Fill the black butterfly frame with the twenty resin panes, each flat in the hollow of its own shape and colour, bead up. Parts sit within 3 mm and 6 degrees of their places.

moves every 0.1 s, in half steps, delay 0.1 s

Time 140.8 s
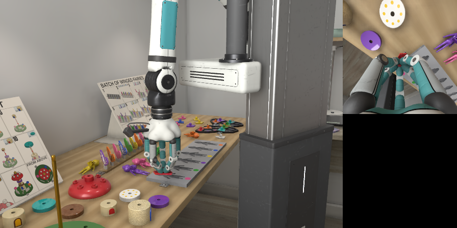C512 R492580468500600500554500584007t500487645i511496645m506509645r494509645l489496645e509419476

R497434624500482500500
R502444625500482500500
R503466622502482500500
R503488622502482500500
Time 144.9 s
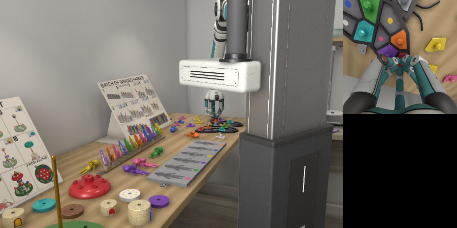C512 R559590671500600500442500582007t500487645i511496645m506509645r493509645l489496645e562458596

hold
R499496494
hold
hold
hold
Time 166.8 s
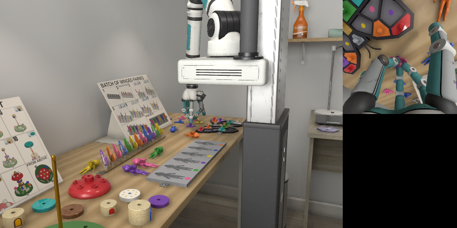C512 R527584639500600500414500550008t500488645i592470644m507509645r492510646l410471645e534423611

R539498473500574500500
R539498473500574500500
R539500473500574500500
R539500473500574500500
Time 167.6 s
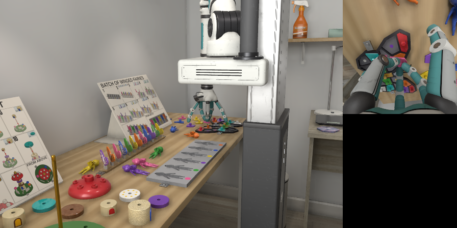C512 R544584627500600500510500599008t500488645i589471645m507509645r492510646l411471645e546420611

R534502476500562498500
R526508480500550498500
R517518486500534498500
R510526491500518500500
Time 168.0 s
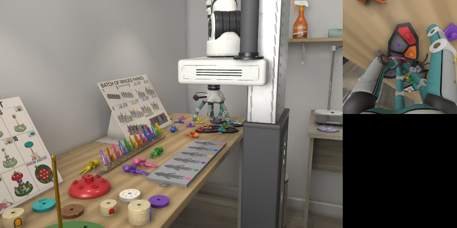C512 R551585622500600500555500583008t500488645i589471645m507509645r492510646l411471645e551421611

R503522495500508500500
R502514498
R500508498
R500502498
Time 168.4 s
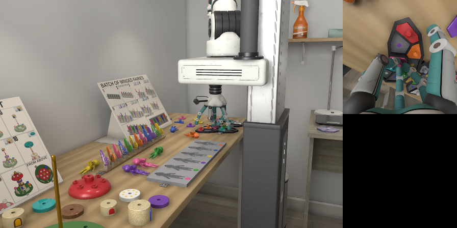C512 R553589621500600500563500578008t500488645i589471645m507509645r492510646l411471645e552425615

hold
hold
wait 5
R500502500500498500500
R498504502500494500500t500510494m494492495r507492494
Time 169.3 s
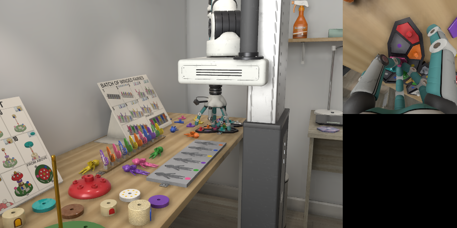C512 R553590621500600500562500578008t500488645i589471645m507509645r492510646l411471645e552425615

R498506502t500504498m498497498r502497498
R498508500t500499500m500501500r500501500
hold
Rt500499500m500501500r500501500
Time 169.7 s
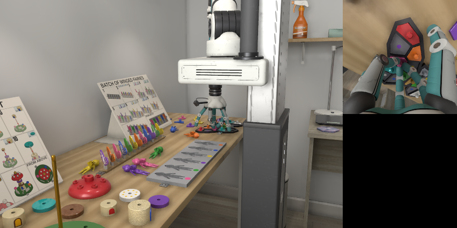C512 R552591621500600500560500580010t500487646i589471645m507510646r492510646l411471645e552427616

Rm501501499r499501499
Rt500498499i502499499m502502499r499502499l498499499
Rr498502500
Ri503499499m501501500r499501500l497499499
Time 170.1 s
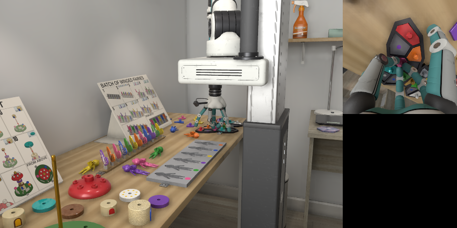C512 R552591621500600500560500580013t500486646i590471645m508511645r491512645l410471645e552427616

R502484498t500498501i510497494m501502501r499502501l489496493
R500460500t500497501i513496492m501502501r499502501l487496492
R485460516500486500500t500497501i513496492l487496491
R464480539500466500500t500498501i510497493m501502501l488496491
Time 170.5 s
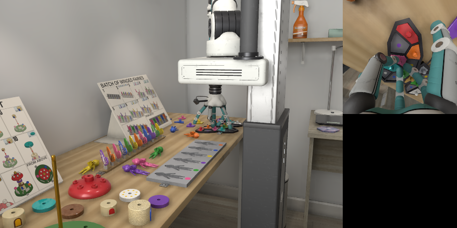C512 R552587621500600500560500580018t500483646i598468640m510513646r490514646l401468640e552423613

R441494565500446500500i508497493l491497492
R423498585500430500500i507497494l493498494
R417498593500424500500
R415498593500422500500l498499498
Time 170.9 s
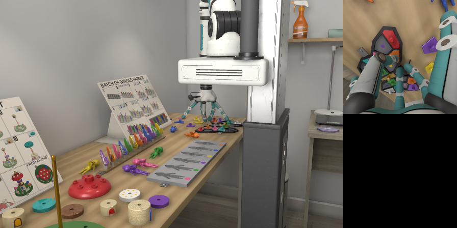C512 R540585635500600500526500597021t500481646i610464632m511515646r489515646l389464631e543423613

R417498593500422500500
R417498593500422502500
R426504582500432502500
R441510567500444502500
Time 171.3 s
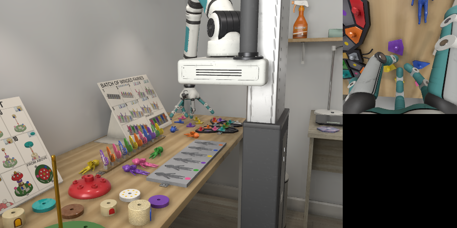C512 R522585656500600500466500594021t500481646i613463629m511515646r489515646l388463629e532429616

R461512544500462502500
R479512523502478500500
R490508510502490500500
hold
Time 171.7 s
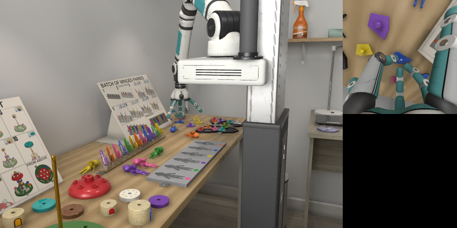C512 R512588667500600499439501579021t500481646i613463629m511515646r489515646l387463629e528436619

hold
hold
hold
hold
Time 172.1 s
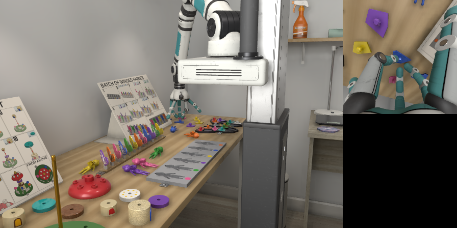C512 R511588668500600500438500578021t500481646i613463629m511515646r489515646l387463629e527437619

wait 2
R502500498
R502512498
R502522498t500502500m500499500r501499500
R502522498t500505500m498496500r503497500
R502514498
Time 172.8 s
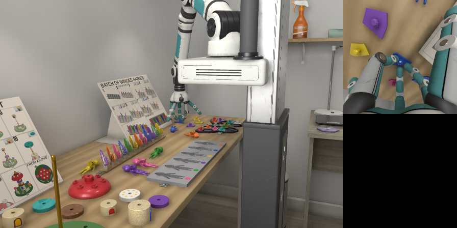C512 R512592668500600500438500578020t500482647i613463629m511515646r490514646l387463629e527439620

Rt500505500m497496500r503496500
Rt500504500m497497500r502496500
Rt500506497i499501501m497496497r503496497l502501502
Rt500511493i496502504m494492494r506492494l504501504
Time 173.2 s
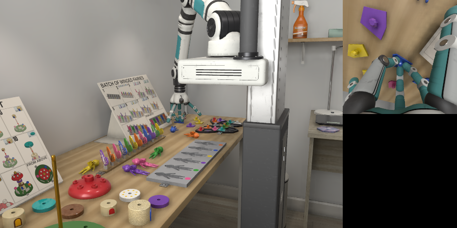C512 R512593668500600500438500578011t500487647i613463629m508511647r492511647l387463629e527441621

R502496498t500514491i494502505m492490492r508490492l506502505
R505474497500506502500t500513491i494502505m492490492r508489492l506502505
R513452495500516502500t500513491i494502505m492489492l506502505
R526454490500532500500i494502505l506502505
